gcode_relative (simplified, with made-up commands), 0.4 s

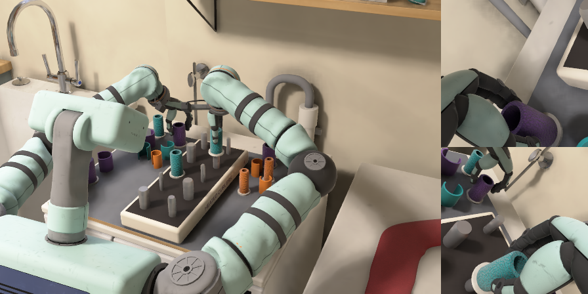R 632 -74 995, -1 2 -100, 94 34 0, 25, tips 13 19 104, 18 56 105, 3 57 105. L 768 95 913, 1 1 -100, -86 50 0, 39, tips 13 -14 104, 18 -65 105, 4 -65 105. Base. Camera -369 -474 1591, 81 31 -50, 36 -93 -1

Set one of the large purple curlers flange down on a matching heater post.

T1 G91 G1 X-0.5 Y-0.1 Z-27.5 A0.0 B0.0 C0.0 S9.9
T1 M100 (thumb) -0.1 1.1 0.1
T2 G91 G1 X0.3 Y0.0 Z-3.9 A0.0 B0.0 C0.0 S17.4
T2 M100 (thumb) 1.1 -15.3 -2.9
T2 M100 (index) 0.0 12.1 -1.9
T2 M100 (middle) 0.0 5.6 -1.0
